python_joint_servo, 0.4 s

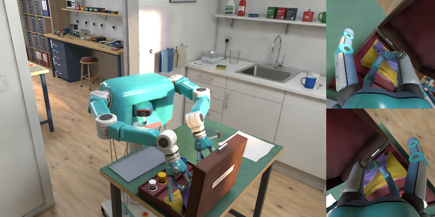R joints 88 38 -69 55 -101 68 23, 705 -204 120, 44 9 -90, -87 -20 -45, 1, tips 0 -10 121, 75 0 122, 0 5 119, -83 0 119. L joints 100 12 -76 47 -109 80 71, 640 4 127, 44 10 -89, 87 20 45, 0, tips 0 14 122, 76 0 122, 0 0 120, -76 0 122. Torso joints 360. Base. Camera 1324 -772 847, -73 54 -41, 59 81 2
right.servo_j([1.529, 0.667, -1.203, 0.953, -1.769, 1.191, 0.396])
right.gripper.move(0.001)
right.move_thumb(0.000, -0.010, 0.121)
right.move_index(0.075, 0.000, 0.122)
right.move_middle(0.000, 0.005, 0.119)
right.move_ring(-0.083, 0.000, 0.119)
left.servo_j([1.738, 0.203, -1.334, 0.827, -1.908, 1.402, 1.237])
left.gripper.move(0.000)
left.move_thumb(0.000, 0.014, 0.122)
left.move_index(0.076, 0.000, 0.122)
left.move_middle(0.000, 0.000, 0.120)
left.move_ring(-0.076, 0.000, 0.122)
torso.move(0.360)
base.move(0.000, 0.000, 0.000)

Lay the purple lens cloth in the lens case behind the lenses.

right.servo_j([1.512, 0.690, -1.213, 1.009, -1.747, 1.244, 0.420])
right.gripper.move(0.000)
right.move_thumb(0.000, -0.007, 0.119)
right.move_index(0.076, 0.000, 0.121)
right.move_middle(0.000, 0.002, 0.117)
right.move_ring(-0.085, 0.000, 0.117)
left.servo_j([1.711, 0.207, -1.319, 0.854, -1.872, 1.424, 1.240])
left.move_thumb(0.000, 0.008, 0.119)
left.move_index(0.075, 0.000, 0.122)
left.move_middle(0.000, 0.006, 0.116)
